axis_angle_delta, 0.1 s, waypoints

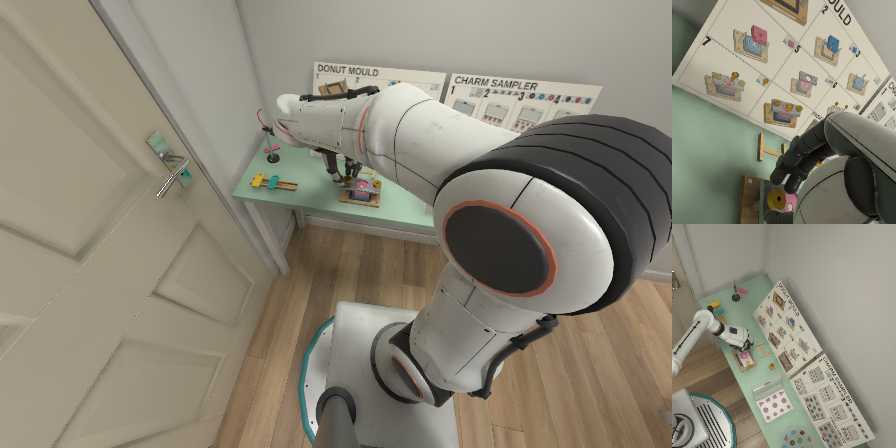R 528 201 79, -5 -21 -98, 88 -46 5, 31, tips 21 40 177, 34 91 178, 8 92 178, -14 57 86, -31 56 77. Base. Camera 11 167 584, 55 7 -83, 13 -99 0

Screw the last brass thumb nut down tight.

position: -0.1 -0.1 -0.1; rotation: 0.97 -0.22 0.10 4.9; gripper: 3.1; thumb: 0.0 0.0 0.0; index: 0.0 0.0 0.0; middle: 0.1 0.0 0.0; ring: 0.0 0.0 0.6; little: 0.0 -0.1 0.7
base: 0.0 0.0 0.0
